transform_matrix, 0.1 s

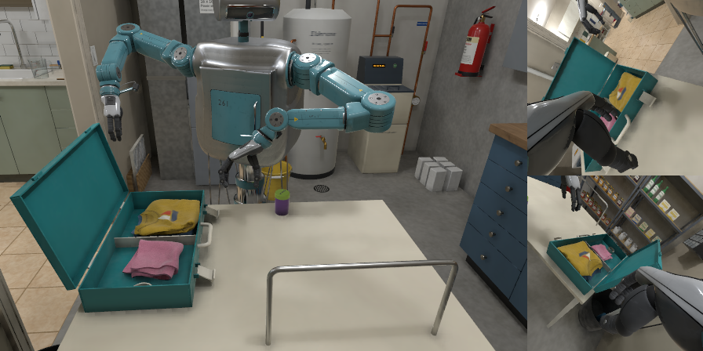R 334 -359 1043, 0 0 -100, 82 57 0, 34, tips 15 23 124, 21 71 125, 4 71 126. L 374 145 979, 23 8 -97, -34 94 0, 75, tips 15 -2 124, 21 -92 125, 4 -92 125. Base. Camera 1221 573 1477, -83 -34 -45, -39 92 1
right matrix: -0.571 0.821 0.003 0.334 0.821 0.571 0.005 -0.359 0.002 0.005 -1.000 1.043; gripper: 0.034; thumb: 0.015 0.023 0.124; index: 0.021 0.071 0.125; middle: 0.004 0.071 0.126
left matrix: -0.911 -0.341 0.230 0.374 -0.331 0.940 0.082 0.145 -0.244 -0.001 -0.970 0.979; gripper: 0.075; thumb: 0.015 -0.002 0.124; index: 0.021 -0.092 0.125; middle: 0.004 -0.092 0.125
base: 0.000 0.000 0.000

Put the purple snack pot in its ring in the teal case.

right matrix: -0.571 0.821 0.003 0.334 0.821 0.571 0.005 -0.360 0.002 0.005 -1.000 1.043; middle: 0.004 0.071 0.125
left matrix: -0.914 -0.335 0.231 0.372 -0.325 0.942 0.081 0.150 -0.244 -0.001 -0.970 0.979
base: 0.002 -0.006 0.005
